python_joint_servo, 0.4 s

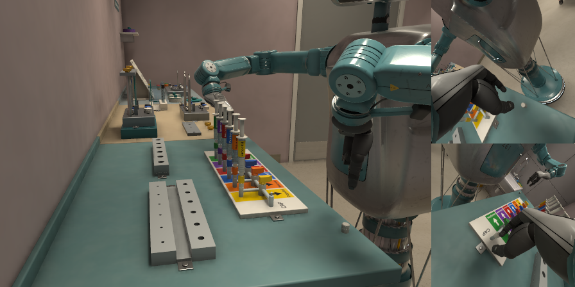R joints 97 63 -94 99 126 -75 -81, 435 -255 67, 0 3 -100, -34 94 2, 14, tips 15 25 124, 16 65 125, 7 44 74. L joints 92 90 -80 136 126 -78 -72, 266 274 112, 0 0 -100, 41 91 0, 16, tips 15 -25 125, 16 -69 125, 6 -43 74. Torso joints 251. Base. Camera 573 833 335, -10 -96 -26, -99 10 0
right.servo_j([1.699, 1.092, -1.638, 1.726, 2.196, -1.304, -1.418])
right.gripper.move(0.014)
right.move_thumb(0.015, 0.025, 0.124)
right.move_index(0.016, 0.065, 0.125)
right.move_middle(0.007, 0.044, 0.074)
left.servo_j([1.599, 1.573, -1.388, 2.378, 2.202, -1.366, -1.250])
left.gripper.move(0.016)
left.move_thumb(0.015, -0.025, 0.125)
left.move_index(0.016, -0.069, 0.125)
left.move_middle(0.006, -0.043, 0.074)
torso.move(0.251)
base.move(0.000, 0.000, 0.000)

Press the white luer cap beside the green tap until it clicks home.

right.servo_j([1.681, 1.085, -1.655, 1.732, 2.162, -1.281, -1.413])
right.gripper.move(0.018)
right.move_thumb(0.016, 0.025, 0.124)
right.move_index(0.015, 0.073, 0.127)
right.move_middle(0.007, 0.043, 0.074)
left.servo_j([1.602, 1.566, -1.385, 2.375, 2.204, -1.369, -1.243])
left.move_index(0.016, -0.068, 0.124)
torso.move(0.250)
